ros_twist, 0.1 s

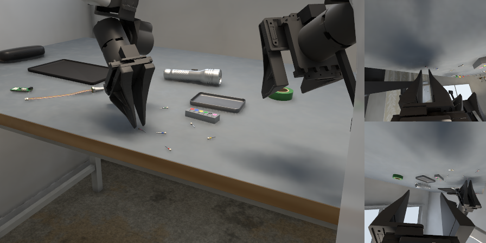R 630 -68 911, 45 68 -57, -84 54 -2, 75. L 525 176 819, -21 -71 -67, 95 -32 4, 16. Camera 101 -252 1085, 73 55 -40, 61 -79 3

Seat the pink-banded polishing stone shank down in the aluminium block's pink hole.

right_twist: {linear: {x: 0.000, y: 0.001, z: 0.000}, angular: {x: 0.00, y: 0.00, z: 0.00}}
right_gripper: {position: 0.075}
left_twist: {linear: {x: 0.008, y: 0.013, z: 0.006}, angular: {x: -0.08, y: -0.02, z: 0.07}}
left_gripper: {position: 0.016}
